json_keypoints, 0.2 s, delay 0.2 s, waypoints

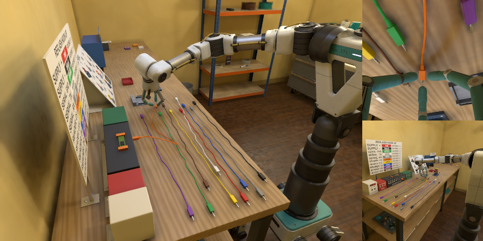R 617 -527 32, -20 -46 -87, 63 -74 25, 20, tips 0 -16 199, 15 8 199, -14 8 200. Base. Camera 836 505 567, -28 -80 -53, -94 33 0
{"arm": {"points": [640.7, -472.5, 135.6, 604.7, -512.8, 26.6, 629.6, -542.2, 36.5], "thumb": [0.0, -16.3, 199.4], "index": [14.6, 7.9, 199.3], "middle": [-14.0, 8.0, 199.6]}, "base": [0.0, 0.0, 0.000]}

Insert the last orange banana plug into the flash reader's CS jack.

{"arm": {"points": [638.7, -471.6, 118.9, 603.3, -512.6, 9.9, 628.5, -542.0, 20.2], "thumb": [0.0, -16.9, 199.1], "index": [14.6, 7.8, 199.2], "middle": [-14.1, 8.1, 200.0]}, "base": [0.0, 0.8, 0.000]}
